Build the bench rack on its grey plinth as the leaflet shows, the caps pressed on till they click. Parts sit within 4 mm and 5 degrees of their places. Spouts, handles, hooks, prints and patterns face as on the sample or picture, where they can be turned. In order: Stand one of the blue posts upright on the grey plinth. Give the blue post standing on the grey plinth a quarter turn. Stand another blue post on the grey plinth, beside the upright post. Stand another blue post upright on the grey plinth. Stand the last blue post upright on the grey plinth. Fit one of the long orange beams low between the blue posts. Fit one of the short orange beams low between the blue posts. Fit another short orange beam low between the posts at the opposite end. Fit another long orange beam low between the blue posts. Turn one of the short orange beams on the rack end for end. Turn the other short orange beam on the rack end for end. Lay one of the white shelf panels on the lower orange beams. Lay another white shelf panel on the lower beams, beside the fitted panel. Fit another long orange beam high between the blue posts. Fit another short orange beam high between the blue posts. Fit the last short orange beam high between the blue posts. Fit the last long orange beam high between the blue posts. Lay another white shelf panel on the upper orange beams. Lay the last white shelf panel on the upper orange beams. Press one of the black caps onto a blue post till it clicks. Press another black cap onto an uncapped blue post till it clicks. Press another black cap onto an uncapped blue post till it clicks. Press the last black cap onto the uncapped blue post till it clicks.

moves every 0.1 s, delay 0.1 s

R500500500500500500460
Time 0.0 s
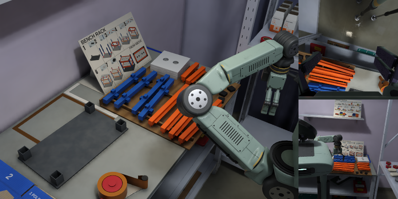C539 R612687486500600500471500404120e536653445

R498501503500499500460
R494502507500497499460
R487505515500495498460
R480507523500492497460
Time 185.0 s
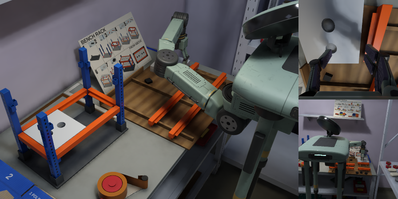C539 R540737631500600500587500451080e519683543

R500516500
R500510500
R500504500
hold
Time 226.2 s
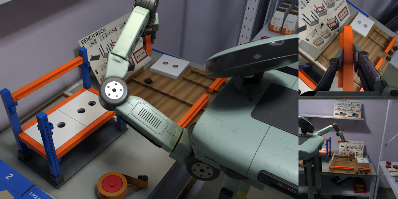C539 R498665566502584554600493507022e472661460

R465478466501490498500
R464480465501490499500e493498470
R463484465501489500500
R461488465501487500500
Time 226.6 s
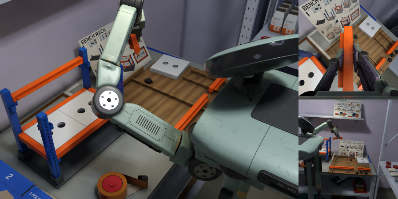C539 R483656551497583556597490520022e469659447

R460491465501485501500
R459497467500483502500
R459504470500481503500
R461512474500480504500
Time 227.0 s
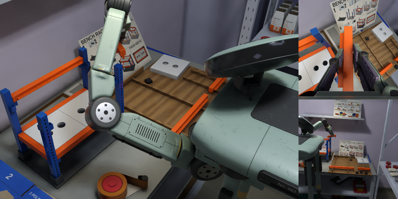C539 R466652536484582555591491541022e468657432

R463517477499480506500e500502477
R468518482499482506500
R474517486499484505500
R482513490500488504500
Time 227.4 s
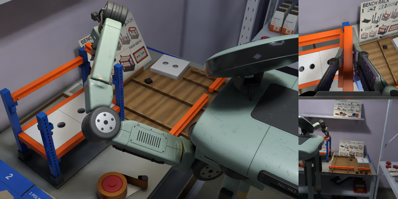C539 R450658526463580547576497565022e468658422

R489508494500493502500
R495504498500497501500
hold
hold
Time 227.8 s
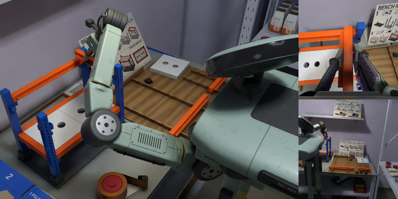C539 R445663523455579541567500574022e468658419

hold
hold
R502504502
R505509505499501500500
R508511508499504500500
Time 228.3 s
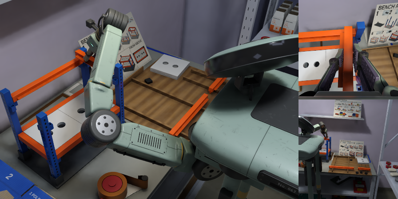C539 R445664524454579541567500574022e468658419

R509509511500505500500
R508506511500505500500
R506503511500504500500
R504501510500501500500
